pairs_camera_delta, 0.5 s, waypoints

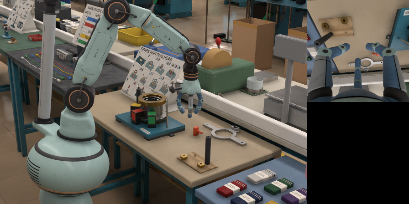R 153 41 2001, -1 93 37, 2 -37 93, 46, tips 0 -31 146, 27 16 147, -27 16 146. Base. Camera 937, 0 -94 -35

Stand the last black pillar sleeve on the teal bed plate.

position x=+69 y=+78 z=-101 rotation rx=-0.7 ry=-0.6 rz=-1.1 grip=+1 thumb thumb_x=+0 thumb_y=+0 thumb_z=+0 index index_x=+0 index_y=+0 index_z=+0 middle middle_x=+0 middle_y=+0 middle_z=+0 | base forward=+0 left=+0 turn_left=+0.0
